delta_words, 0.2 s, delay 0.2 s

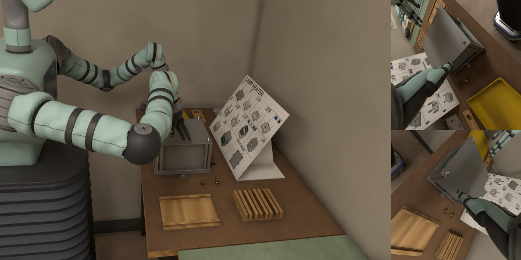R -2 524 917, 31 81 -50, 23 45 86, 24, tips 50 86 63, 22 119 84, 4 125 89. L -76 524 1299, 9 80 59, -54 -45 71, 24, tips 47 -87 63, 22 -121 81, 4 -126 90. Base. Camera 708, 4 46 89, 100 -8 0

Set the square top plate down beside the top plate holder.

R down 31 away 2 open 1t497501500i500502498m500504496 L down 32 near 3 open 1t501500500i500500500m500497496 B500500500
